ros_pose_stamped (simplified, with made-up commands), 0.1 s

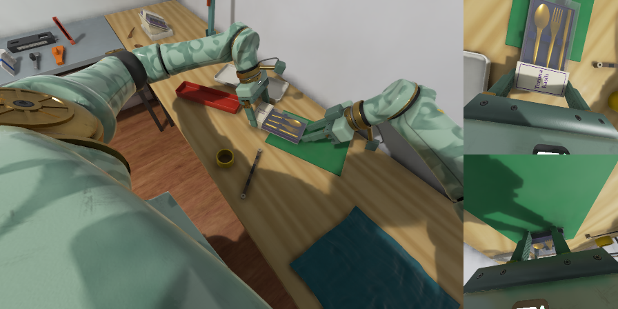R 648 115 22, -16 55 -82, -96 -28 0, 40. L 600 271 25, 9 -41 -91, -97 -26 2, 90. Base. Camera 253 49 423, 36 37 -86, 72 -69 0
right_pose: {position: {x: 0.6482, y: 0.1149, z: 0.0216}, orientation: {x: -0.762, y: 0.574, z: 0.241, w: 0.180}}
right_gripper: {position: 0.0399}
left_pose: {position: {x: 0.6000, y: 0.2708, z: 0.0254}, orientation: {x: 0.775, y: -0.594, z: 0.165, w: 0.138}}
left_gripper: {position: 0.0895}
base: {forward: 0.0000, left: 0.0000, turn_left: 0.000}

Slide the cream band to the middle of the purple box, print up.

right_pose: {position: {x: 0.6479, y: 0.1153, z: 0.0217}, orientation: {x: -0.762, y: 0.574, z: 0.241, w: 0.180}}
left_pose: {position: {x: 0.6044, y: 0.2533, z: 0.0261}, orientation: {x: 0.775, y: -0.594, z: 0.166, w: 0.139}}
left_gripper: {position: 0.0826}
base: {forward: 0.0000, left: -0.0001, turn_left: 0.000}
